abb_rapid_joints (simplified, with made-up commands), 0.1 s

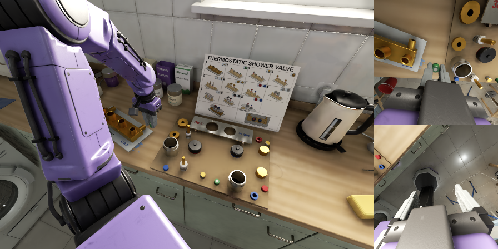R joints 152 65 58 127 -16 -119 97, 354 -235 268, 0 0 -100, 0 -100 0, 94. L joints 170 19 -43 119 4 -48 -5, 325 511 120, 0 -1 -100, 36 -93 1, 19. Torso joints 766. Base. Head 47 46. Camera 105 59 604, 47 51 -72, 74 -68 0
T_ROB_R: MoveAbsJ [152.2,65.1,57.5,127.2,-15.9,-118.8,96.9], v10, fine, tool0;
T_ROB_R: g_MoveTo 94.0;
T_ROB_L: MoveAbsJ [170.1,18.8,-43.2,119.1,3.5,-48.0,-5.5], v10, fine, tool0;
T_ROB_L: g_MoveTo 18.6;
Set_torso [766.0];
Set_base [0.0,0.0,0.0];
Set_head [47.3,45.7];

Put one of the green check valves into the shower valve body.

T_ROB_R: MoveAbsJ [152.1,65.2,57.4,127.2,-16.1,-118.8,96.9], v20, fine, tool0;
T_ROB_L: MoveAbsJ [169.5,21.8,-53.7,114.5,6.5,-48.7,-18.0], v500, fine, tool0;
T_ROB_L: g_MoveTo 9.1;
